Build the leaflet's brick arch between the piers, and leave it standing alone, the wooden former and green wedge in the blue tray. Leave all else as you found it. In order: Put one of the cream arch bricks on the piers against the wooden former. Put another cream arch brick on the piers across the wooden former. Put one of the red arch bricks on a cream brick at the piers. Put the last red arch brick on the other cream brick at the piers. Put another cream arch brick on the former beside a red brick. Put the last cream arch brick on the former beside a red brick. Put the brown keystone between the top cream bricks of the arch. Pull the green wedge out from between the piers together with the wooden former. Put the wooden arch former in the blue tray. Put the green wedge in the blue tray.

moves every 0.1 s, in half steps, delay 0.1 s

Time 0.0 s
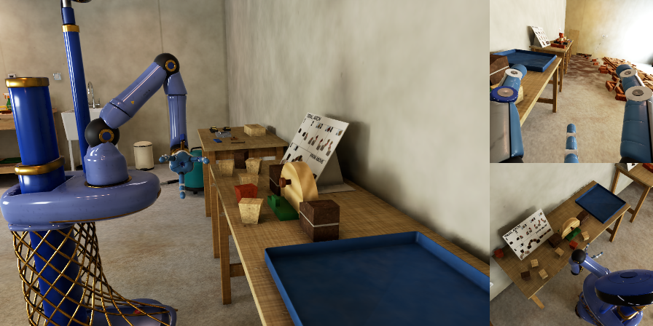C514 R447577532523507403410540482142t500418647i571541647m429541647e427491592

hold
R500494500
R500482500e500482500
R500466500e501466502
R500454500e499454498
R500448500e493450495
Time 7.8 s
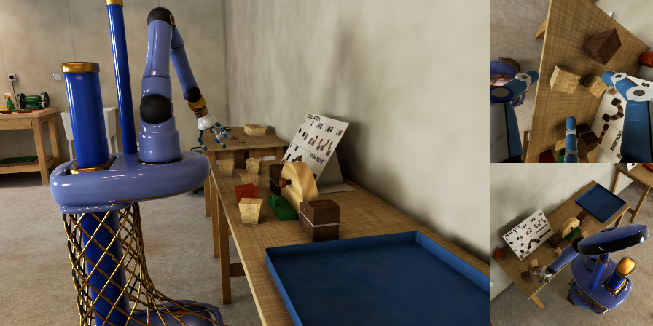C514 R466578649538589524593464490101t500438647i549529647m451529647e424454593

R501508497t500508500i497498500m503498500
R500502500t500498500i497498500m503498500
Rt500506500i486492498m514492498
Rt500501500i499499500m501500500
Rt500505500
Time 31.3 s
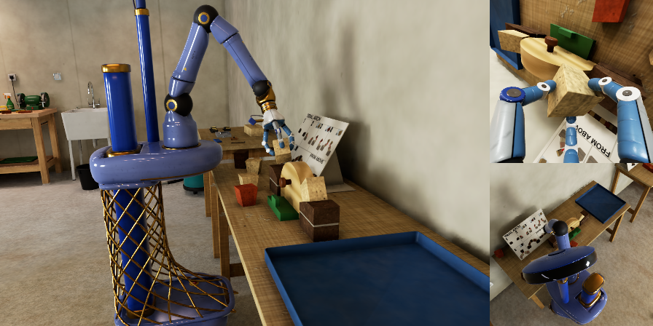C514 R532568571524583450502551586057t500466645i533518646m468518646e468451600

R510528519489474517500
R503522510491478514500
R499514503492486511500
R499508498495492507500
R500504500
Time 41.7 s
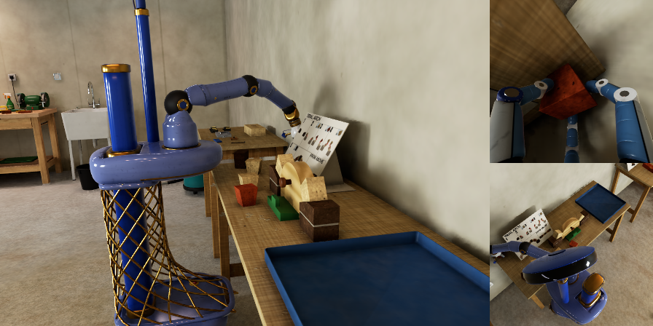C514 R578600708537593497583468545058t500462646i528516645m467523646e502513655

Ri478488490
Rm527478487
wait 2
R502494499
R500486500
R494468497502500499500
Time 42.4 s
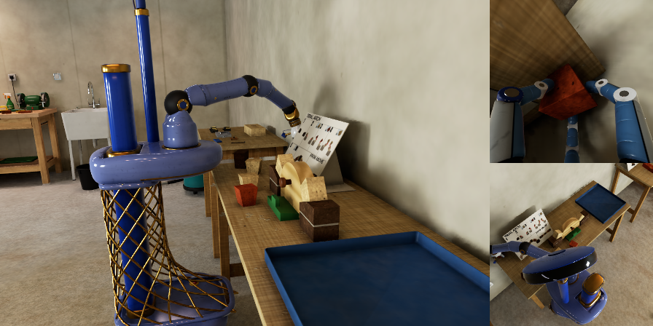C514 R578600708537593497584468545057t500462646i527515645m467522646e502512655

R481450494504500500500i479491491m527478487
R461436487507498501500e494410463
R442428481507498501500e485394451
R427426473508496502500e472386447
R416428470511496503500e460388447
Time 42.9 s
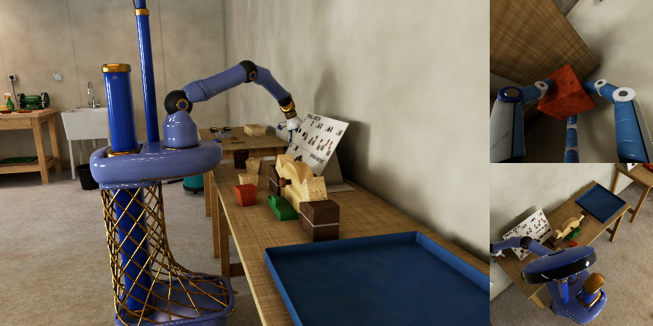C514 R569586705537593503583465544056t500462646i526515644m466521646e498488645

R411428466511496503500
R415430464511496503500
R428434455511496503500m527478487
R444442442511498503500
R468452424511496503500
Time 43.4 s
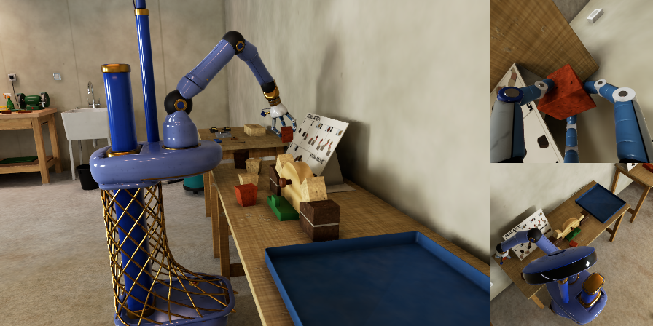C514 R548568695536592515581461544056t500461646i526515644m466520646e484463629

R489460408511496503500
R505468395511496503500t500524492i480492492m527478487
R510470388511496503500
R514474386513496502500e482490394
R516476385513496502500e484500390
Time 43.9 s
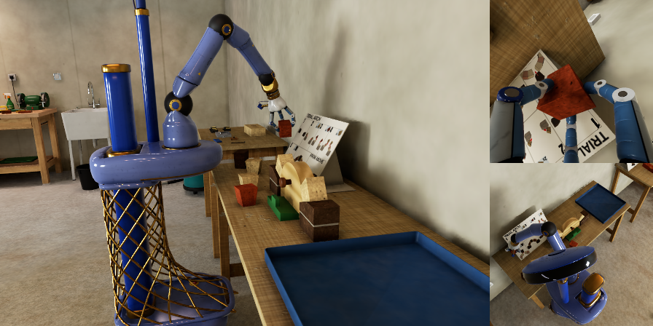C514 R546559669534591526580458542056t500461646i525515644m465519646e476455605

R517478387512496501500e482508390
R516480390512496501500e480516391
R514484399512496501500e481522401
R514486416510496502500
R510490442507498501500
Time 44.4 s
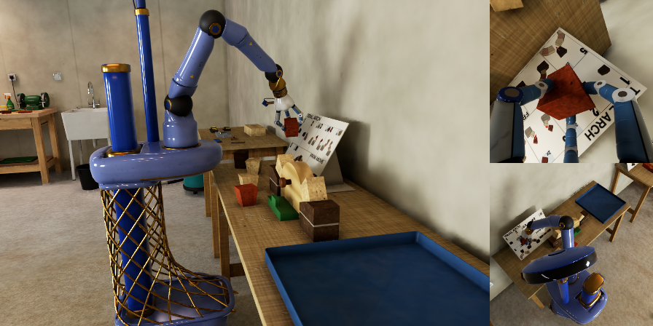C514 R550554641532588536579454540056t500461646i525515644m465519646e471459578

R504494466504498500500i482491493m528478487
R503496485
hold
hold
hold
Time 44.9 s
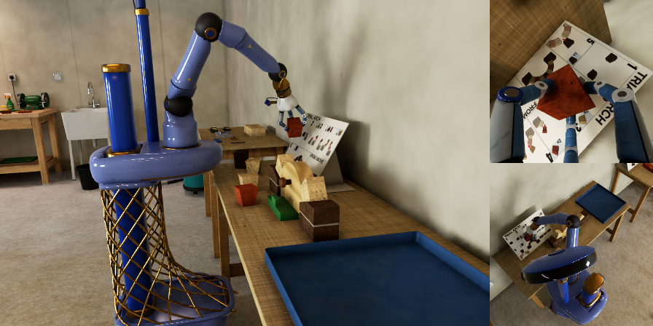C514 R551554634531587539579454540056t500461646i525515645m465519646e470461573

hold
B498497500
B494493500
Ri483492493m529478486 B489488500
B485483500
B481478500
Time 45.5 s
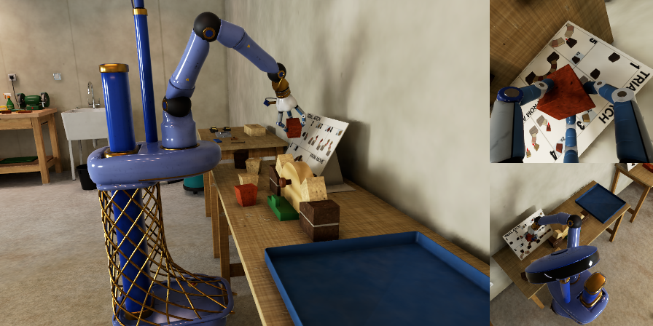C514 R549554630531587539579454540056t500461646i525515645m465519646e467461568

B477474500
B474471500
B472468499
B470466499
B468464500
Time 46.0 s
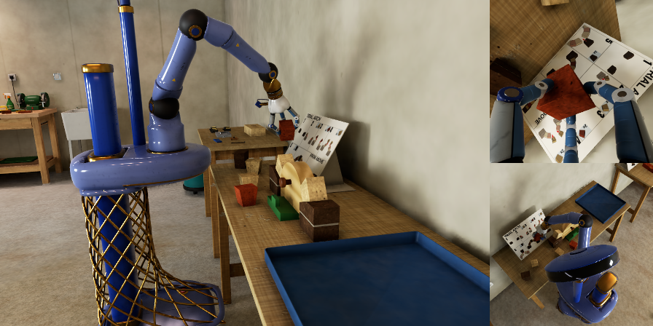C514 R538554612531587539579454540056t500461646i525515645m465519646e456461549

Ri484492493 B468463500
B468463500
R500498500 B469464499
B470466499
B472468500
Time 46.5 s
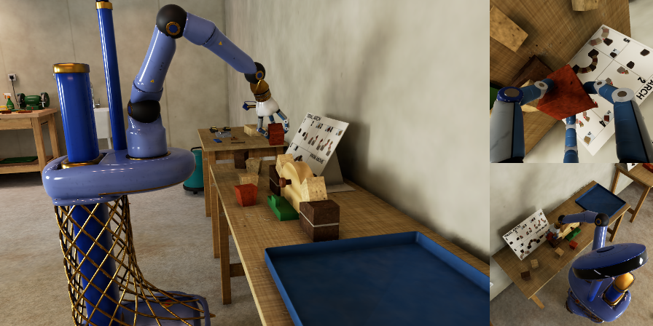C514 R525554590532587539579453540056t500461646i525515645m465519646e442461527

B474471500
Ri485492494 B477475500
B481479500
B486483500
B490488500
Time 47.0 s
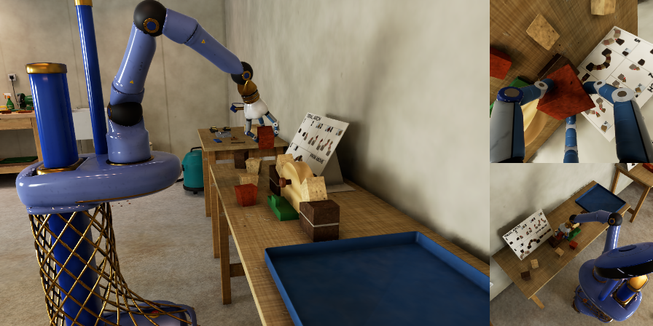C514 R515554574532587539579453540056t500461646i525515645m465519646e434461513

B494493500
hold
hold
hold
hold
